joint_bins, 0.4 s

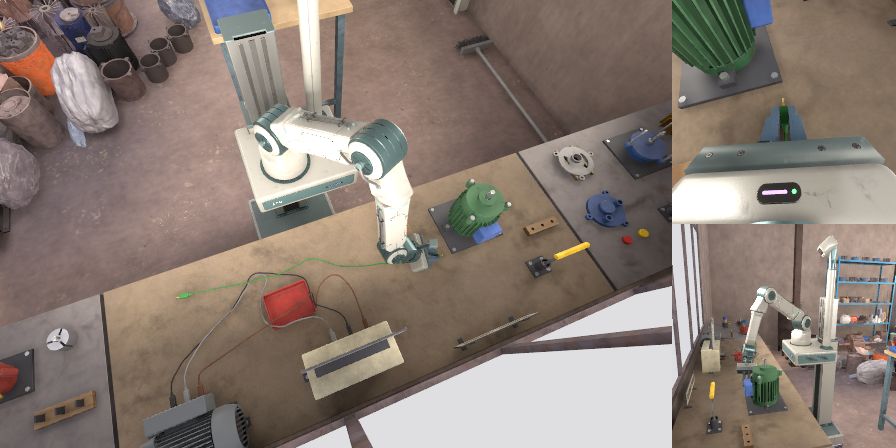R joints -29 52 -4 113 114 44 20, 499 361 21, 15 74 -65, 98 -20 0, 12. Torso joints 543. Base. Camera 689 -75 1044, -37 16 -92, 35 94 2

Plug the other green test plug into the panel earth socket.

130 102 125 151 148 122 130 0 128 128 128 128
